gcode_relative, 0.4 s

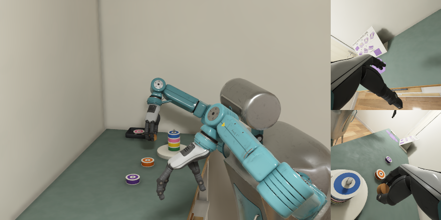R 340 -588 86, 0 0 -100, 59 80 0, 27, tips 15 23 124, 21 66 125, 4 65 126. L 453 150 204, 0 0 -100, -100 0 0, 96, tips 15 12 123, 21 -106 124, 4 -106 125. Base. Camera 808 1217 773, -27 -92 -29, -96 28 -1

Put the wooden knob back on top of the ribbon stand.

T1 G91 G1 X-20.1 Y1.0 Z17.3 A-0.1 B0.1 C16.3 S12.6
